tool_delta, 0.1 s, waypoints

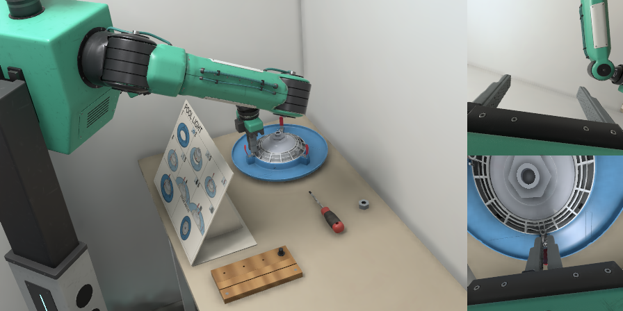R -58 1138 1643, 0 100 0, 38 0 -93, 8. L -298 796 1609, 95 -27 14, 27 96 2, 110. Base. Camera 1202, -6 58 81, 99 10 0

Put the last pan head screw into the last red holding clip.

R500499502500501501493 L500500500500501500500 B500500500
